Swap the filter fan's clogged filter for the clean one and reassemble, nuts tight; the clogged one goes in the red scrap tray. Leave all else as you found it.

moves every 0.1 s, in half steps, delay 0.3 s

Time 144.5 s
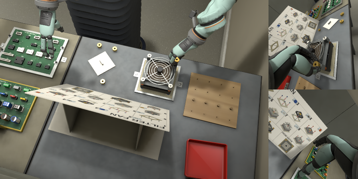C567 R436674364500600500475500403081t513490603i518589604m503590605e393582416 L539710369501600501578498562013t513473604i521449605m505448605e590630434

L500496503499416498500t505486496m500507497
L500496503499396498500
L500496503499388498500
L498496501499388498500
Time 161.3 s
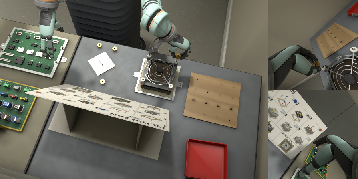C567 R436674364500600500475500403081t513490603i518589604m503590605e393581416 L538704369500600500400500505014t513473605i520447605m505447606e515696436

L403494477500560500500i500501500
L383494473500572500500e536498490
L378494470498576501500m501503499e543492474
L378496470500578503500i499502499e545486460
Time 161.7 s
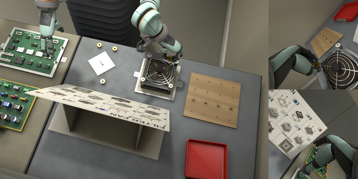C567 R436674364500600500475500403081t513490603i518589604m503590605e393581416 L528704366500600500404500527014t513474605i520447605m505447606e516696437

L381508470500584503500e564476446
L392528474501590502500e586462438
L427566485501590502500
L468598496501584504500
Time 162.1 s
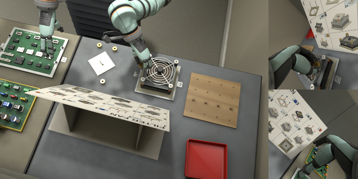C567 R436674364500600500475500403081t513490603i518589604m503590605e393581416 L501703359501600499435501576014t513474605i520447605m506447606e524694432

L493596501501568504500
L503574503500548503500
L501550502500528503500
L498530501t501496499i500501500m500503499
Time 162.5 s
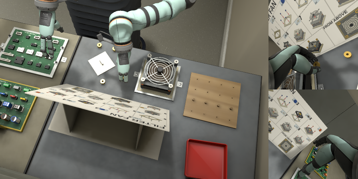C567 R436674363500600500475500403081t513490603i518589604m503590605e393581416 L488720356501600500493500600014t513474605i520447605m506447606e545685422

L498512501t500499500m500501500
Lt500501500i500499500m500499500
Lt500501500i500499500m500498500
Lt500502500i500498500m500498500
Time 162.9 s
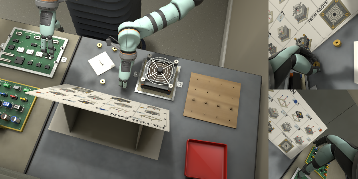C567 R436674364500600500475500403081t513490603i518589604m503590605e393581416 L489731356500600500510500599015t513474605i520447605m506447606e552681422

Lt500502500i500497500m500497500
Lt500506500i500494500m500495500
Lt500505499i500495500m500496499
Li500498500
